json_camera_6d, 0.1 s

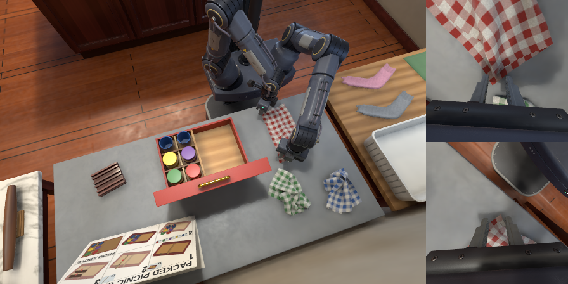R 237 -154 1027, 2 38 93, 46 -83 32, 30. L 315 67 936, 2 38 93, 89 42 -19, 30. Base. Camera 1730, -2 -38 -93
{"right": {"position": [0.237, -0.154, 1.027], "rotation": [-0.886, -0.422, 0.190, 0.462, -0.825, 0.325], "gripper": 0.030}, "left": {"position": [0.315, 0.067, 0.936], "rotation": [0.458, -0.827, 0.326, 0.889, 0.418, -0.189], "gripper": 0.030}, "base": [0.000, 0.000, 0.000]}

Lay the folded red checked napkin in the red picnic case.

{"right": {"position": [0.235, -0.159, 1.013], "rotation": [-0.892, -0.411, 0.185, 0.451, -0.831, 0.326], "gripper": 0.070}, "left": {"position": [0.315, 0.061, 0.921], "rotation": [0.479, -0.814, 0.328, 0.878, 0.439, -0.192], "gripper": 0.070}, "base": [0.000, 0.000, 0.000]}
